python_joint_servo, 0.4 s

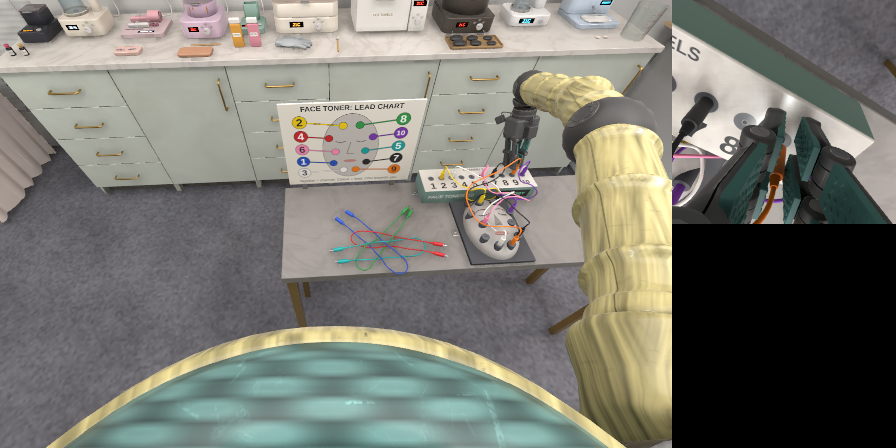R joints 90 26 26 27 141 83 -29, 907 -579 99, -31 -10 -94, 31 -95 0, 11. Torso joints 789. Base. Camera 124 -1 809, 60 0 -80, 0 -100 0
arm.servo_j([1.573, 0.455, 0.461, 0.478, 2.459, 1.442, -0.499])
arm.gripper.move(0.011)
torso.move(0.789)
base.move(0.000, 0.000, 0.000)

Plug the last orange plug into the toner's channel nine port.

arm.servo_j([1.564, 0.454, 0.464, 0.467, 2.461, 1.444, -0.504])
arm.gripper.move(0.006)
